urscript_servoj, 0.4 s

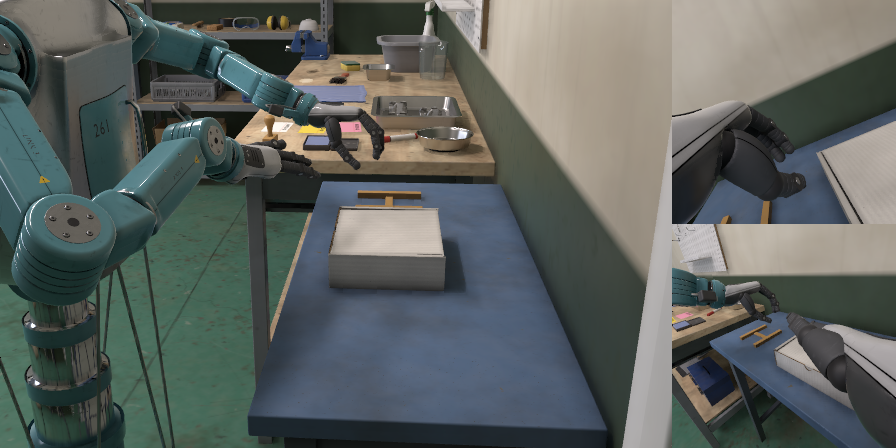R joints 49 41 -67 131 45 -45 75, 342 32 1037, -28 70 -66, 91 41 5, 30, tips 55 104 74, 27 144 97, 5 153 102. L joints 51 70 -68 124 2 -43 99, 521 248 1026, 47 -32 -82, -88 -14 -45, 26, tips 15 -26 125, 21 -67 125, 5 -67 125. Torso joints 365. Base. Camera 582 -1140 1400, -8 94 -34, 100 8 -1
servoj([0.8603, 0.7226, -1.1660, 2.2896, 0.7807, -0.7806, 1.3095]) # right
rq_move(176) # right
set_thumb([0.055, 0.104, 0.074]) # right
set_index([0.027, 0.144, 0.097]) # right
set_middle([0.005, 0.153, 0.102]) # right
servoj([0.8882, 1.2145, -1.1794, 2.1654, 0.0361, -0.7526, 1.7246]) # left
rq_move(185) # left
set_thumb([0.015, -0.026, 0.125]) # left
set_index([0.021, -0.067, 0.125]) # left
set_middle([0.005, -0.067, 0.125]) # left
set_torso([0.365])
set_base([0.000, 0.000, 0.0000])

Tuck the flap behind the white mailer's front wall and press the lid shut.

servoj([0.8644, 0.7227, -1.1647, 2.2905, 0.7898, -0.7816, 1.3082]) # right
rq_move(174) # right
set_index([0.027, 0.143, 0.097]) # right
set_middle([0.004, 0.154, 0.101]) # right
servoj([0.9010, 1.3265, -1.1382, 2.1796, 0.0664, -0.7390, 1.7029]) # left
set_thumb([0.015, -0.026, 0.124]) # left
set_index([0.021, -0.068, 0.125]) # left
set_base([0.000, 0.000, -0.0002])
